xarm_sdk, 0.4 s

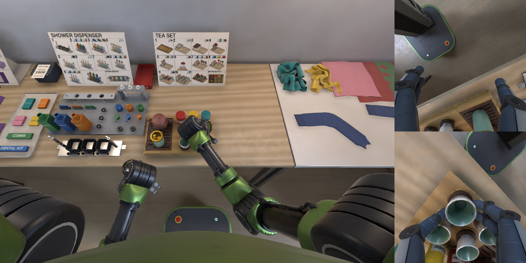R 472 -23 886, 0 0 -100, -74 67 0, 42, tips 0 -29 145, 12 30 146, -12 29 146. L 282 230 917, 0 0 -100, 58 82 0, 126, tips 0 75 145, 12 -74 146, -12 -74 146. Base. Head 0 62. Camera 96 1 1694, 47 0 -88, 0 -100 0
right.set_servo_cartesian([472.3, -22.9, 885.5, 179.9, -0.1, -132.2])
right.set_gripper_position(282)
right.move_thumb(0.0, -29.5, 144.6)
right.move_index(11.5, 30.3, 146.3)
right.move_middle(-11.5, 28.6, 146.3)
left.set_servo_cartesian([282.0, 229.9, 916.9, -179.7, 0.0, 144.9])
left.set_gripper_position(850)
left.move_thumb(0.0, 75.4, 145.3)
left.move_index(11.5, -74.2, 146.4)
left.move_middle(-11.5, -74.2, 146.4)
base.move(0.0, 0.0, 0.0)
head.move(-0.1, 62.0)

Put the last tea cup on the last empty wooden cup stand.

right.set_servo_cartesian([471.9, -23.1, 878.6, 179.9, 0.0, -132.2])
right.set_gripper_position(182)
right.move_thumb(0.0, -17.4, 141.6)
right.move_index(11.5, 20.3, 144.3)
right.move_middle(-11.5, 19.6, 144.2)
left.set_servo_cartesian([282.0, 230.1, 916.9, -179.7, 0.0, 144.9])
left.move_thumb(0.0, 76.1, 145.1)
left.move_index(11.5, -74.2, 146.5)
left.move_middle(-11.5, -74.2, 146.5)
base.move(-0.2, -0.1, 0.0)
head.move(-0.1, 61.9)
